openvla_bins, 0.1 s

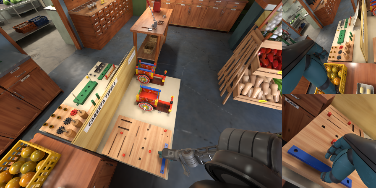R 176 461 768, 0 59 81, -95 -25 18, 37, tips 15 20 124, 24 72 126, 6 73 125, -10 40 66. L -463 311 103, 0 58 82, 33 77 -55, 96, tips 15 12 123, 21 -106 124, 4 -106 125, -13 -107 122. Base. Head -48 55. Camera 1806, 0 -58 -81

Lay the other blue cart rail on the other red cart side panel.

128 130 131 128 128 128 76 128 129 128 128 127 128 128 128 128 128 128 128 128 128 128 128 128 128 255 128 128 128 128 128 128 128 128 128 128 128 128 128 128 128 128 128
